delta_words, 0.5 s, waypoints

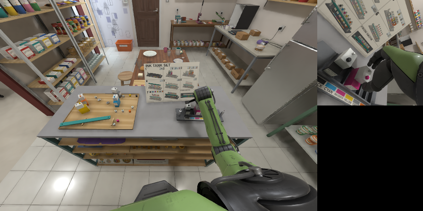R 278 534 487, 37 93 -1, 5 -1 100, 50, tips 15 14 124, 23 79 125, 6 79 125, -10 40 65. Base. Camera 643, 0 75 66, 100 0 0

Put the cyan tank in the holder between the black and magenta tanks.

R right 65 up 55 away 12 tipaway 1 cw 20 tipleft 3 open 8t500496500i500504500m500504500r500500500 B500500500
